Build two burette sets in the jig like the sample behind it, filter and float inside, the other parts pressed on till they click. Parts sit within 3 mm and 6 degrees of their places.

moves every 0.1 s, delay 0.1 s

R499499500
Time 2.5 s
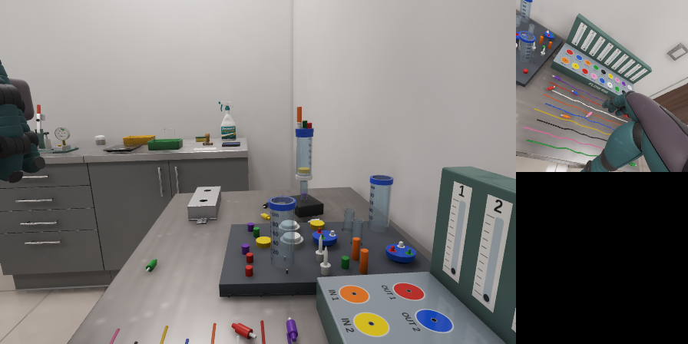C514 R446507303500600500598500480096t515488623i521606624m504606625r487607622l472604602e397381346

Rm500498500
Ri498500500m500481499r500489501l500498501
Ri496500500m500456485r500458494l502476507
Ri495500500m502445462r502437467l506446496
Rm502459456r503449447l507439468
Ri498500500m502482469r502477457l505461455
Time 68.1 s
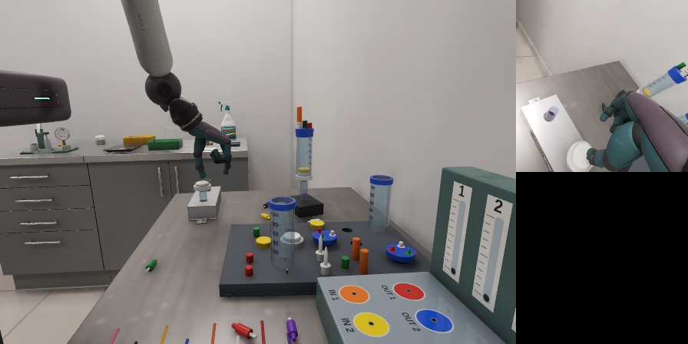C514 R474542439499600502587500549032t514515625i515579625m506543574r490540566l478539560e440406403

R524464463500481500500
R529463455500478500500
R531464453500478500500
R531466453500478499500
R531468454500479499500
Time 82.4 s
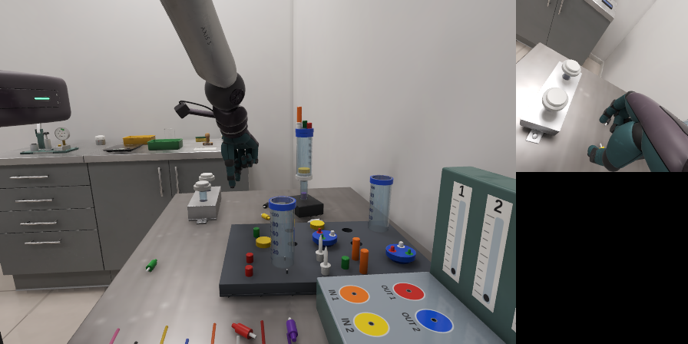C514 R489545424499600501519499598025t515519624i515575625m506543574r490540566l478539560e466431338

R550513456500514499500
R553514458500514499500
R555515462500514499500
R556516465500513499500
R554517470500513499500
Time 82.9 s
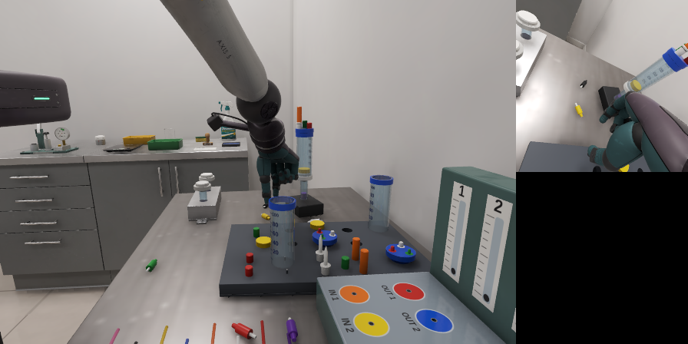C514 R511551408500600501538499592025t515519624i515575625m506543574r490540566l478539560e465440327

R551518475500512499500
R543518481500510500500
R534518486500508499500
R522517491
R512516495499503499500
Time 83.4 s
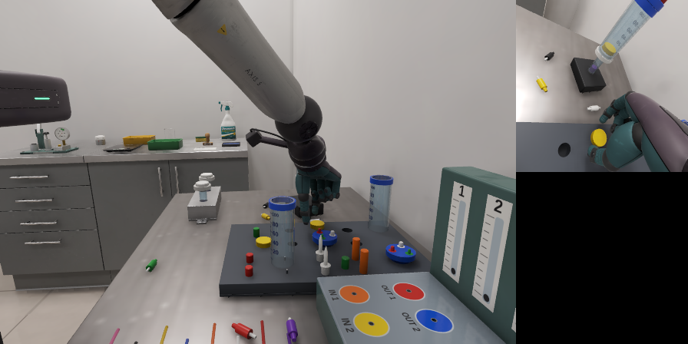C514 R530559400500600501551499586025t515519624i515575625m506543574r490540566l478539560e467452326

R504511498
hold
hold
hold
hold
R499500500t500506499i500495499r500500499l500500499
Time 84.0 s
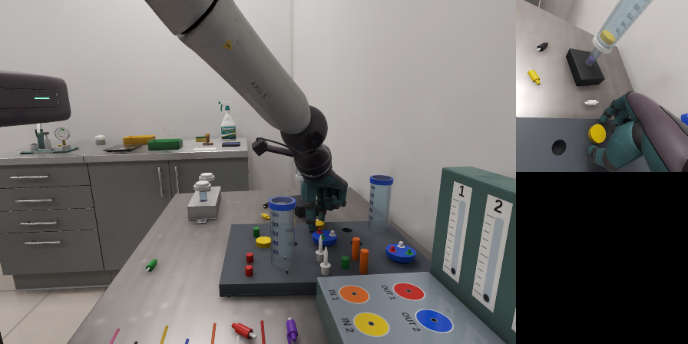C514 R532562399501600500553499585025t515519624i515575625m506543574r490540566l478539560e468456328

Rt501512498i501489498m500500497r500500497l501500497
Rt501517497i501485497
R499499500i501488498m500500497r500500497l501501497
Rt500511498i501489498m500500497r500500497l501500497
R499498500t501511498m500500497r500500497l500500498
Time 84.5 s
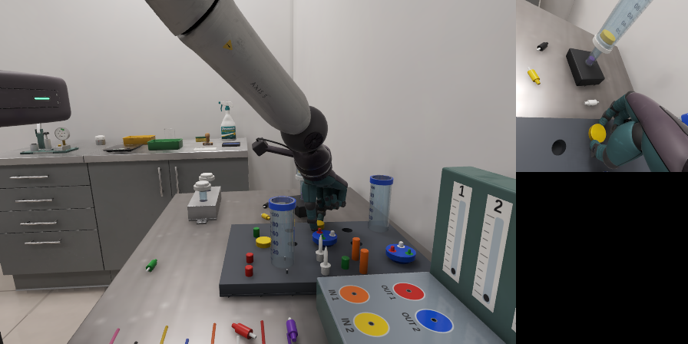C514 R532562399501600500553499585013t516527623i516567624m506543571r490540562l479540556e468456328

R498493501t501513497i502488497m500500497r500500497l500500498
R495486503t501514497i502487497m500500497r500500497l500500498
R485479509m500500497l500501498
R473475516
R460474524m500501497r500501499l500501498
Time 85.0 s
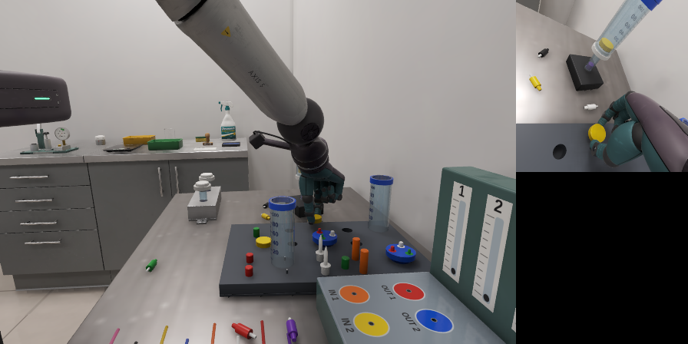C514 R530558401501600500553499585012t515528624i516567625m506543566r491540558l479540553e467452328

R451474529
R446476533
R443478535m500501499r499501499l500501499
R442480536
R441482536
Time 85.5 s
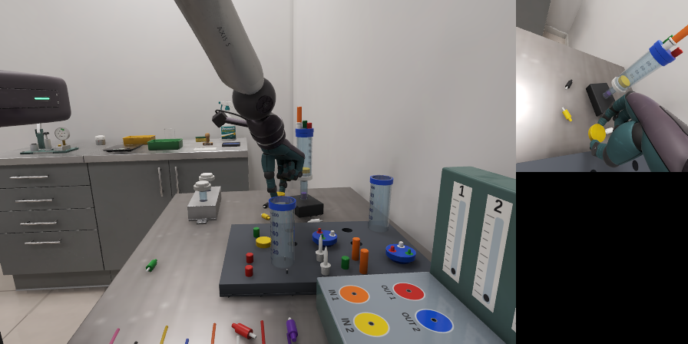C514 R510548413501600500552499585013t515528624i516567625m506545563r490541557l478541551e466431339

R440483536r500502499
R440485535
R442487535
R445489533
R451492529
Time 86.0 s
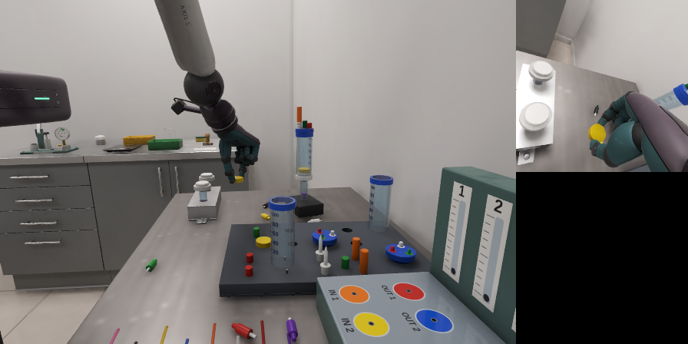C514 R486542428501600501553499585013t515528624i516567625m506545563r490543556l478542551e460414362

R459495525
R469499519
R477502513
R486502507
hold
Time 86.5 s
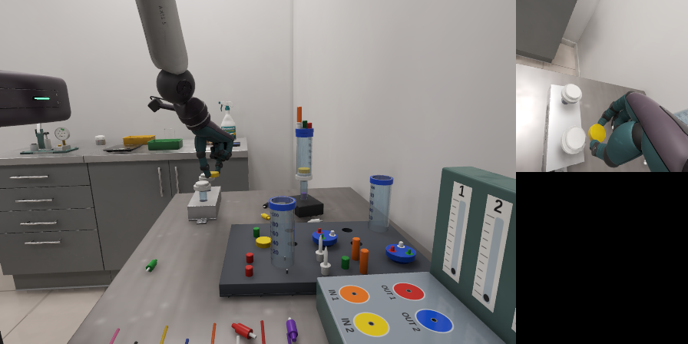C514 R472542436501600500553499585013t515528624i516567625m506545563r490543556l478542551e454408379

hold
hold
hold
R491500498
R485502496
R482504495501500499500
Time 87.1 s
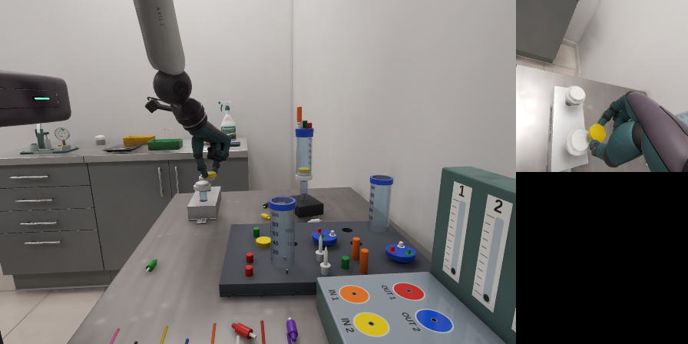C514 R470542437501600500553499585013t515528624i516567625m506545563r490543556l478542551e453408381

R484506495
R489508497
R493508498
R497506499
R498503499
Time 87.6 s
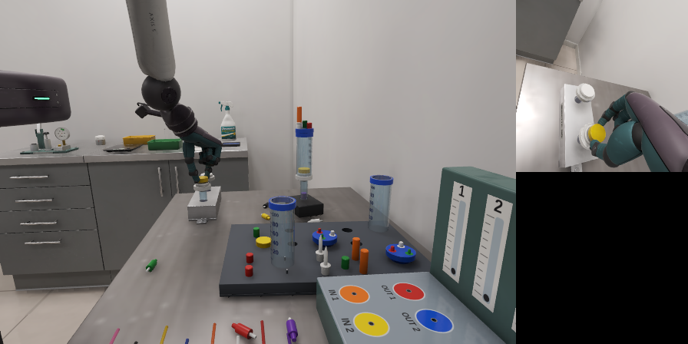C514 R465545436501600501553498585013t515528624i516567625m506545563r490543556l478542551e454409383

hold
hold
Rt501507498i500493498
Rt500501500i500499500
Rt500498500i500502500
Rt500496500i501504500
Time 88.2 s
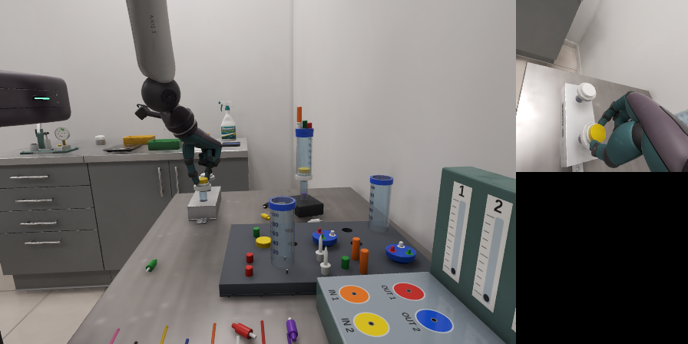C514 R465545436501600501553498585015t515527624i516568625m506545563r490543556l478542551e454410383

Rt500496500i500504500
hold
Rt500496500m500499505r500500503l500498504
Ri499502500m500498507r500499504l500499503
R499495499m500498507r500498507l501498506
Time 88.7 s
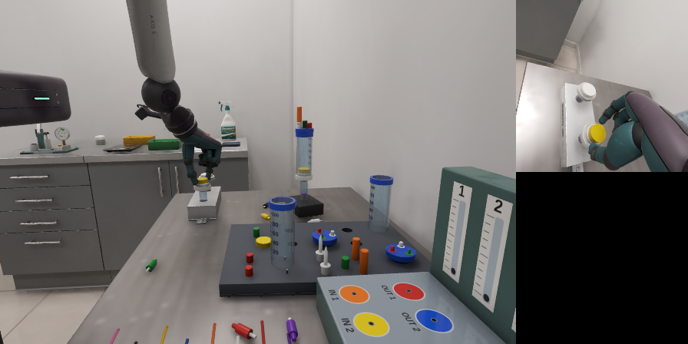C514 R465545436501600501553498585022t515522624i516572625m506544565r490543558l478541553e454410383

R499489499500501499500m500500506l501500503
R500483497500506499500m500500505r500500503l500500503
R502481494500513500500r500500502l500500502
R505483490500519500500t500499500r500500502
R508487485500522500500
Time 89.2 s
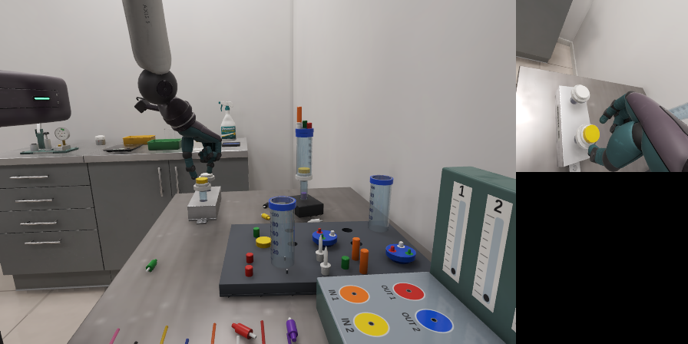C514 R466541435502600501559498580023t515520624i515574625m506543574r490541564l478540558e451406384

R510492481500524500500r500499501l500500501
R512496479500524500500r500499501
R512499479500525500500
R512501479500524500500
R512501479500524500500l501499501
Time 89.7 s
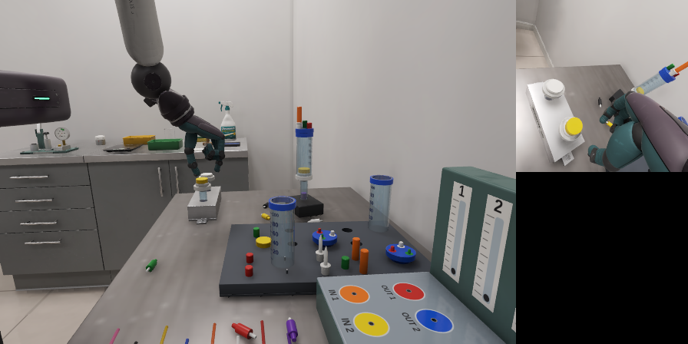C514 R471538428502600501582498557024t515520624i515574625m506543574r490540566l478540559e445402388

R512502479500524500500
R512502479500525500500
R512503479500525499500
R512503479499525499500e492503519
R512503479499524500500e492504519
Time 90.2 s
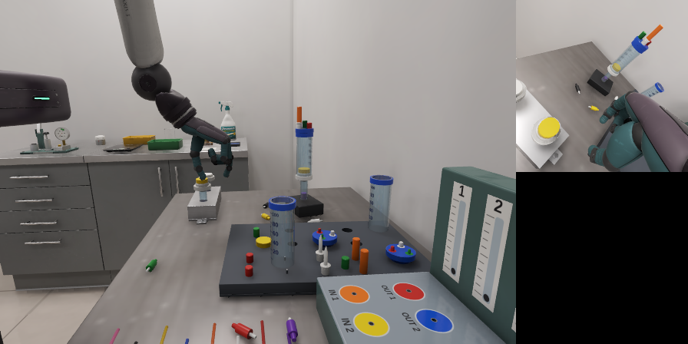C514 R476539419502600501597498525024t515519624i515574625m506543574r490540566l479539560e443402393

R512503479500524500500
R512504479500524500500
R511504479500525500500
R511504479500525500500
R512504479500525500500
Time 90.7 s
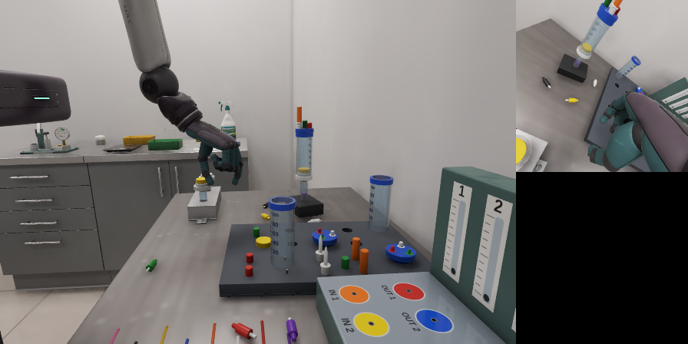C514 R482541411501600500600499491024t515519624i515574625m506543574r490540566l479539560e440403399

R511504479500524500500
R512505479500524500500
R512505479499524500500
R512505479499524500500
R512505479500524500500
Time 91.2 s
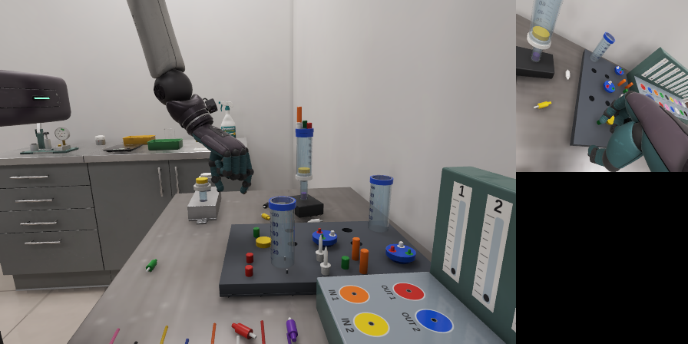C514 R488543403501600499591499458024t515519624i515574625m506543574r490540566l479539560e441406403

R511505479500525500500
R512505479500525500500
R511506480500525500500
R511506479500524500500
R511506480500524500500
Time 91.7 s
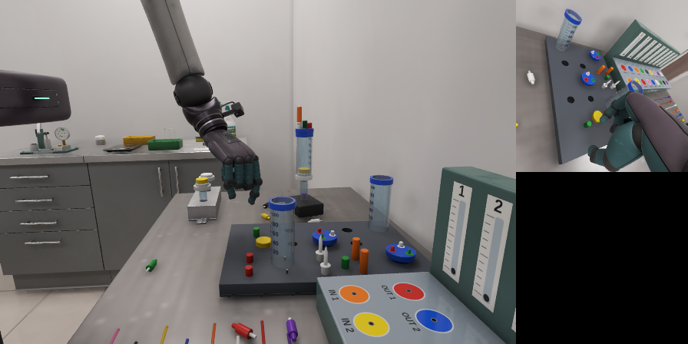C514 R493546395501600499571499430024t515519624i515574625m506543574r490540566l479539560e446410400

R511507480500524500500
R511508480500525500500
R511509480500525500500e517517488
R510510481500525500500e517518489
R510511481500524500500e517519488
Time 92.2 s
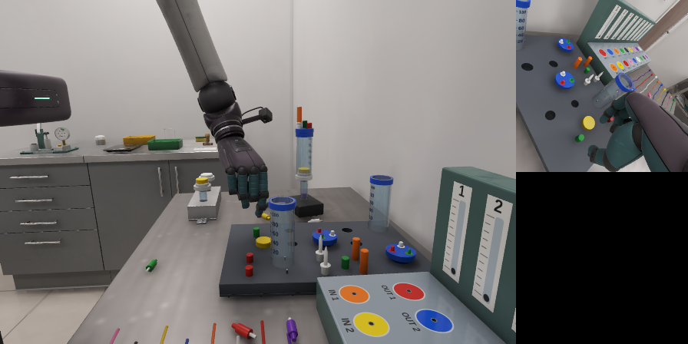C514 R498549388501600499544499410024t515519624i515574625m506543574r490540566l479539560e453416395

R509513483500524500500e517521488
R508516485501524500500e517524489
R506518488501524500500
R504521492500524500500
R502521495500519500500
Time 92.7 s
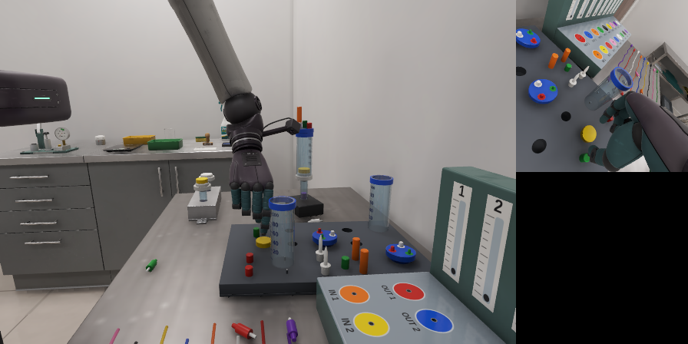C514 R502555382500600499511499401024t515519624i515574625m506543574r490540566l479539560e460424391

R500520497500512500500
R499516498
hold
hold
Rt500500501
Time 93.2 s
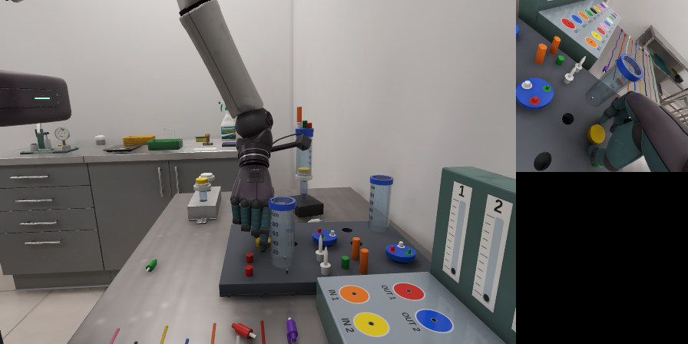C514 R502562381500600499497499400024t515520624i515574625m506543574r490540566l479539560e464433389

hold
hold
R499501500t501502500i500498500
R500501500t501507499i501493499m500500498r500501498l500501498
Rt501512498i501488498m500500497r500500497l501500497
Rt502516497i502486497m500500497r500500497l501500497
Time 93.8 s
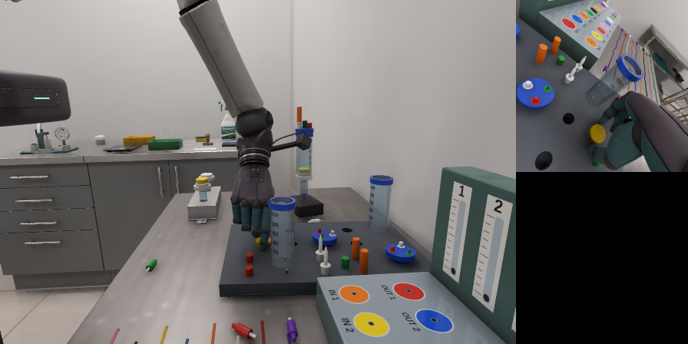C514 R503562381500600499497499400019t514522624i515570625m506543573r490540565l479539559e464433389

Rt501514497i501489498m500500497r500500497l501500497
R498499499t502514497i501489498m500500497r500500497
R498492500i501488497m500500497r500500497l500500498
R498482501500498500500t502514497i502487497m500500497r500500497l500500498
R497468504500492500500m500500497l500500498
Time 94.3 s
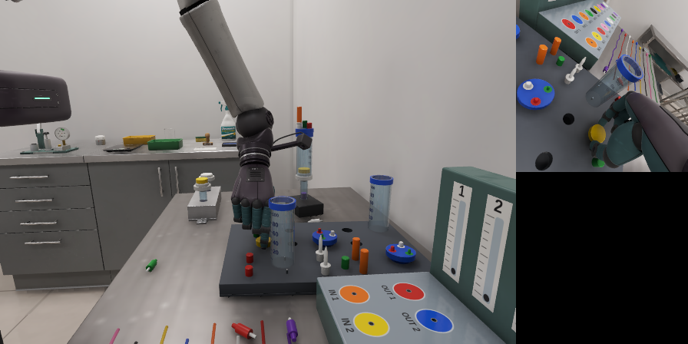C514 R503561381500600499497499400013t515527624i515567625m507543568r490540560l479539555e464433389

R494456509500487500500i502486496m500500497r500501497l500501498e481460503
R489449518500482500500e474453507
R484446528500479500500m500501498l500501498e469451510
R479451539500477500500r499501499
R476458547500476500500
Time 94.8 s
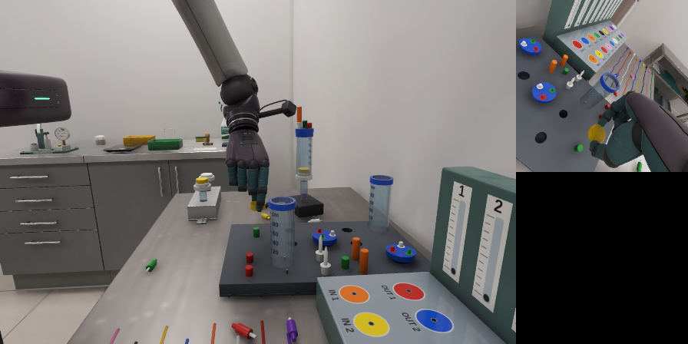C514 R499543388500600499518499402013t515527624i516566625m507544564r491541557l479540552e456417390

R473467553500476500500t501514496m500501499r499501499l500501499
R471475557500476500500
R469482559500477500500
R468488561500477500500r500502499e476492525
R469493562500477500500e478497527
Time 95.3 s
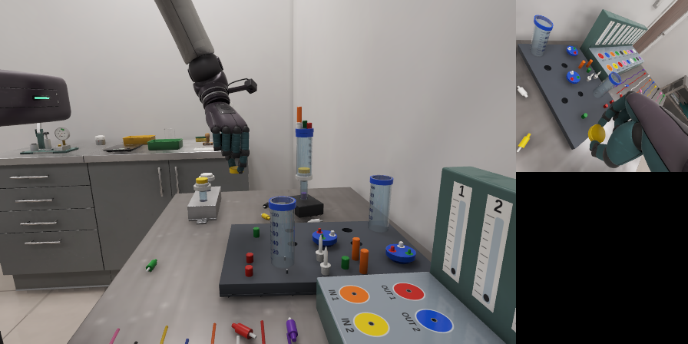C514 R488532410500600499549499413014t515527624i516566625m507545563r490542556l478542551e444405396

R468499563500476500500
R468503562500476500500
R468507561500476500500
R469511559501477500500
R472515555501479500500
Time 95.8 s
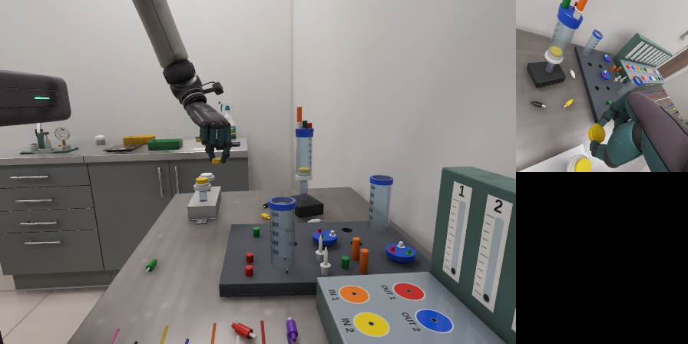C514 R476532435500600499575499434014t515527624i516566625m507545563r490543555l478542550e436406407

R476518547501481500500
R480520537500484500500
R486519525500488500500e493517520
R491517515500492500500
R495511507
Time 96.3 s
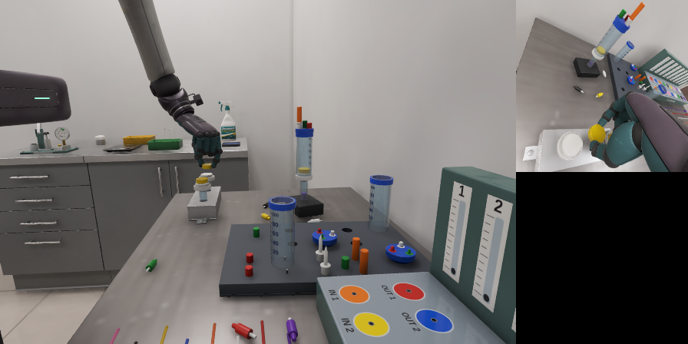C514 R467540451500600499588499453014t515527624i516566625m507545563r490543555l478542550e433412417

hold
hold
hold
hold
R497500506500500499500
R496501513
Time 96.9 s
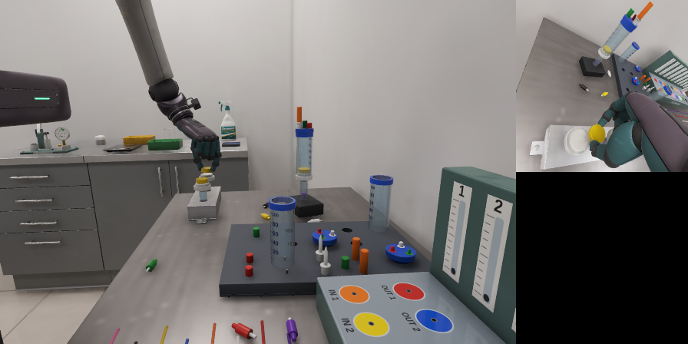C514 R466542453500600499589499455014t515527624i516566625m507545563r490543555l478542550e432414419

R495504516
R495506515499500499500
R496508509
R498507505
R499505501
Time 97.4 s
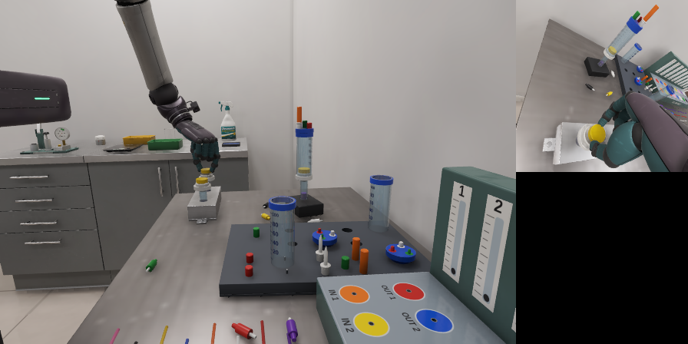C514 R465544458502600498589498455014t515527624i516566625m507545563r490543555l478542550e431418422

hold
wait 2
Rt500507498i501493498
Rt500500501i500499500
Rt500498500i500502500
Rt500496500i500504500
